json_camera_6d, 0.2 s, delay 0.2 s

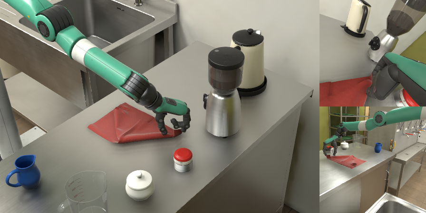R 51 80 1669, 3 74 67, 99 -13 10, 29, tips 21 24 153, 22 92 155, 9 55 93. Camera 2027, -4 -79 -61
{"arm": {"position": [0.051, 0.080, 1.669], "rotation": [-0.164, -0.658, 0.735, 0.986, -0.130, 0.104], "gripper": 0.029, "thumb": [0.021, 0.024, 0.153], "index": [0.022, 0.092, 0.155], "middle": [0.009, 0.055, 0.093]}}

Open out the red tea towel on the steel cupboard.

{"arm": {"position": [0.051, 0.072, 1.662], "rotation": [-0.165, -0.659, 0.734, 0.986, -0.130, 0.105], "gripper": 0.029, "thumb": [0.022, 0.024, 0.153], "index": [0.022, 0.093, 0.154], "middle": [0.009, 0.055, 0.093]}}
